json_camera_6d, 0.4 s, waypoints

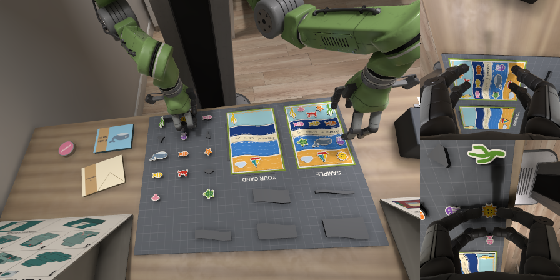R -64 -68 728, 23 45 86, -3 -88 47, 22, tips 18 -20 131, 18 19 130, -18 13 128, -18 -14 128. L 353 -53 580, 15 46 88, 3 88 -47, 76, tips 18 46 147, 18 -46 147, -18 -46 147, -18 46 147. Base. Camera 1415, -15 -46 -88
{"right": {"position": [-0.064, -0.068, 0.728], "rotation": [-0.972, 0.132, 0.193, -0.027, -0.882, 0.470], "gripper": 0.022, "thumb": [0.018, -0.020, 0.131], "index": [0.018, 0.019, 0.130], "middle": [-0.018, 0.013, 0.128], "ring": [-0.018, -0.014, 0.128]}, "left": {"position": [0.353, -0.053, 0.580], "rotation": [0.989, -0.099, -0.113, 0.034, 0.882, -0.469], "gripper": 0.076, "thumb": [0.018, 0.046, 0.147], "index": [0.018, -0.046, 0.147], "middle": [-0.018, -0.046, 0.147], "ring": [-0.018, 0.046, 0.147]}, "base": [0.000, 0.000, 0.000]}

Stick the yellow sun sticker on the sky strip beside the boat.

{"right": {"position": [-0.042, -0.063, 0.704], "rotation": [-0.972, 0.131, 0.193, -0.026, -0.882, 0.470], "gripper": 0.007, "thumb": [0.019, -0.012, 0.128], "index": [0.018, 0.008, 0.126], "middle": [-0.018, 0.008, 0.127], "ring": [-0.018, -0.009, 0.127]}, "left": {"position": [0.353, -0.053, 0.580], "rotation": [0.989, -0.099, -0.114, 0.034, 0.882, -0.469], "gripper": 0.076, "thumb": [0.018, 0.046, 0.147], "index": [0.018, -0.046, 0.147], "middle": [-0.018, -0.047, 0.147], "ring": [-0.018, 0.046, 0.147]}, "base": [0.000, 0.000, 0.000]}
